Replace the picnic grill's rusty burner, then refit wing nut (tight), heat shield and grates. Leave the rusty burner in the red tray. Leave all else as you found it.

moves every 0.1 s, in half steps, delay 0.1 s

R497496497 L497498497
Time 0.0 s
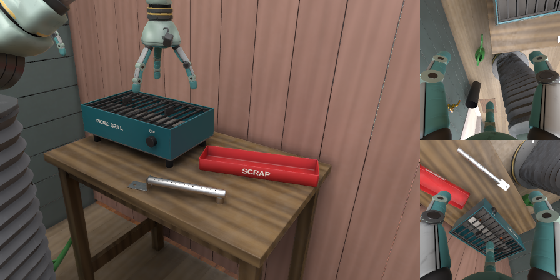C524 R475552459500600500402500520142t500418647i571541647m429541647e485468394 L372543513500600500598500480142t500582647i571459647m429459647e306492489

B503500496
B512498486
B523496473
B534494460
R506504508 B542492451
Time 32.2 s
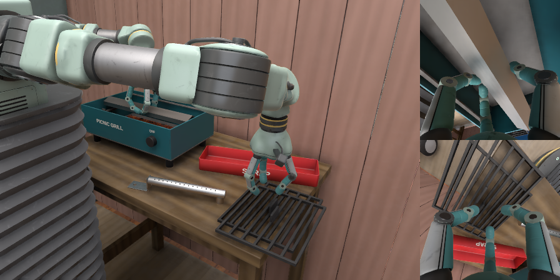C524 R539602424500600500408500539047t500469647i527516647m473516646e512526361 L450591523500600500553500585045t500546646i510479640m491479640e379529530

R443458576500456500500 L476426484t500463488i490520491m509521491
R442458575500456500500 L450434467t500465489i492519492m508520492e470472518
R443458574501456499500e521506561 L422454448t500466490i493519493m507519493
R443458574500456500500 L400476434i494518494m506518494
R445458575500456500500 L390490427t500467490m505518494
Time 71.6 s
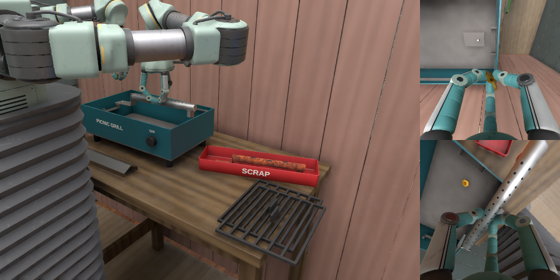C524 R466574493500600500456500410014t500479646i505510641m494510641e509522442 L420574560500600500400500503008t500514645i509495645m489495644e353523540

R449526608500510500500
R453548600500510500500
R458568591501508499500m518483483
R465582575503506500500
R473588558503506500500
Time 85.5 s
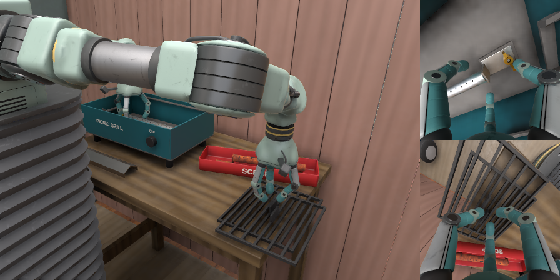C524 R545607415500600500415500552026t500479647i518511647m482510646e510525357 L435607541500600500415500553087t500555646i543475647m456475647e365543534

R500498497500500500500 L514496477
L504496473t500495500
L492498472t500495500
L480498472t500495500
L470498476
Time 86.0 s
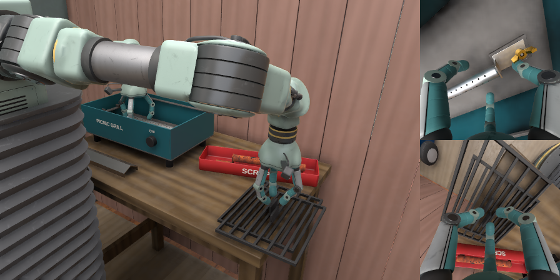C524 R545608414500600500415500553026t500479647i518511647m482510646e510525357 L437607537500600500415500553085t500551646i543475647m456475647e366544534

L465498482
L460498492
L460498500t500502501
L467500510t500503501
L475500517t500504501
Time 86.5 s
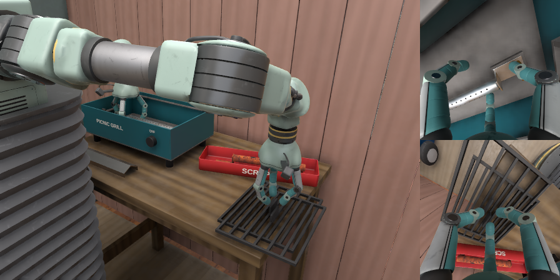C524 R545608414500600500415500553026t500479647i518511647m482510646e510525357 L430607534500600500415500553082t500546646i543475647m456475647e359545536

L487498524t500504500
L499498527t500504500
L513496527t500504500
L521496524t500504500
L528496517
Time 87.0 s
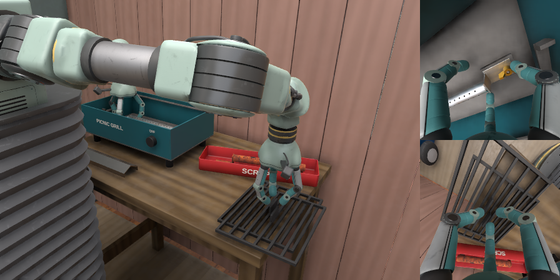C524 R545608415500600500415500553026t500479647i518511647m482510646e510525357 L429607539500600500415500553085t500550647i543475647m456475647e359544536

L534498511
L534498500
L531498491t500498500
L523496483t500496500
L513496476t500495500
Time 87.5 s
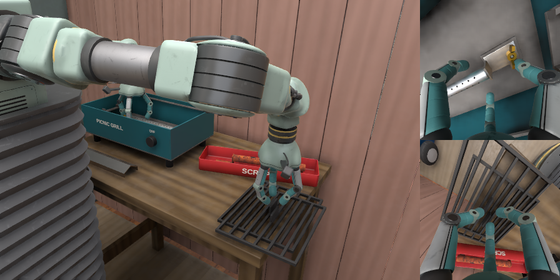C524 R545608415500600500415500553026t500479647i518511647m482510646e510525357 L436608541500600500415500553088t500555647i543475647m456475647e367543534

L499498473t500495500
L487498470t500495500
L476498473
L469498477
L463498486t500498499
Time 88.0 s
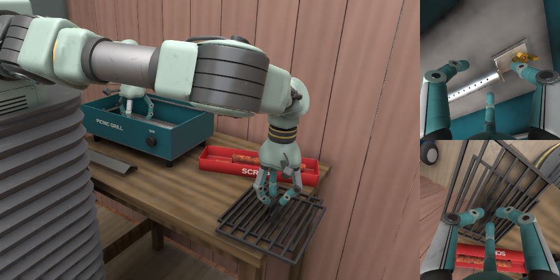C524 R545608415500600500415500553026t500479647i518511647m482510646e510525357 L436607535500600500415500553083t500549647i543475647m456475647e364544534

L460498494t500500499
L462498504t500502500
L467500513t500504500
L479500518
L490498524t500505501
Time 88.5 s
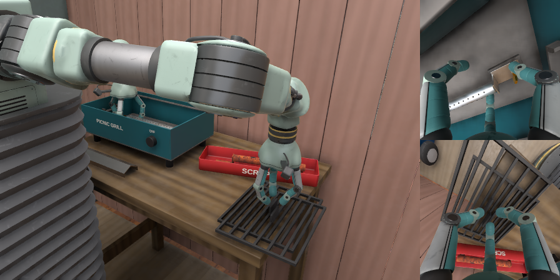C524 R545608414500600500415500553026t500479647i518511647m482510646e510525357 L428608535500600500415500553082t500547646i543475647m456475647e357545536

L503498525t500505501
L513496527
L518496524t500503500
L518496521
L511498514
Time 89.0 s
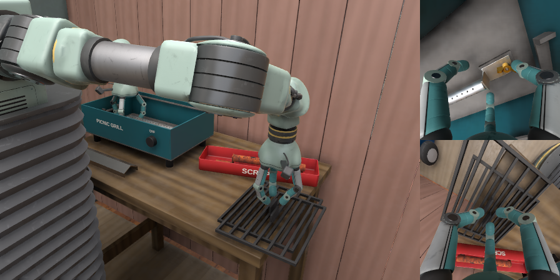C524 R545608415500600500415500553026t500479647i518511647m482510646e510525357 L430608541500600500415500553086t500553647i543475647m456475647e360544536

Lt500499500
hold
Lt500498500
Lt500497500
L501496499
